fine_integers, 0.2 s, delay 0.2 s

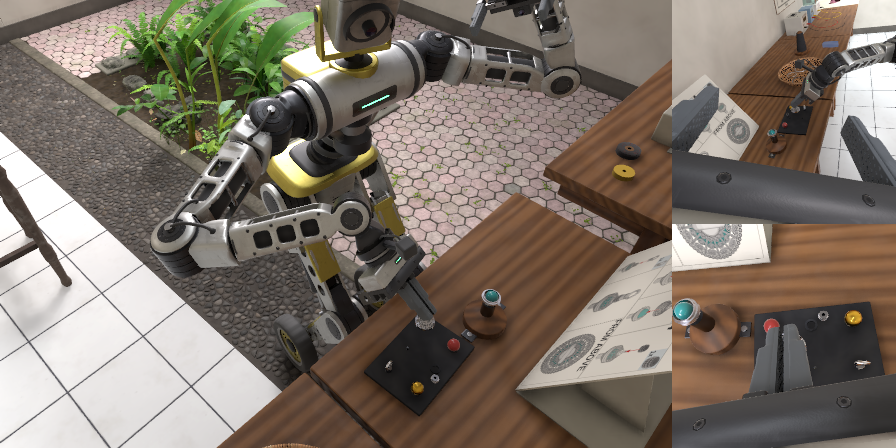R 494 -209 112, 69 21 -69, 29 -96 0, 3. L 278 158 428, 48 -85 -19, -83 -38 -41, 110. Base. Camera 815 -620 835, -57 41 -71, 61 80 -2
49392,-20859,11180,-27561,-4149,-11727,265,27797,15756,42765,15933,-14702,16961,11000,0,0,0

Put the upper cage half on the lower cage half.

49333,-12160,13618,-26723,-6123,-11349,45,27823,15787,42789,15933,-14699,16959,11000,-11,1,0
